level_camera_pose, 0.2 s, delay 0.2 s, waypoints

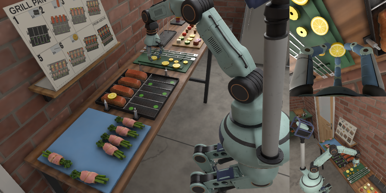R -10 631 1180, -1 100 1, -100 -1 -6, 42, tips 0 -29 146, 24 14 146, -25 15 146. Base. Camera 692, -6 62 78, 100 10 0
R498658545499600501400499494042t500500500i500500500m500500500 B500500500

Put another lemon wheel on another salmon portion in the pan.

R483649523495600503403496477027t500506498i493496497m506496498
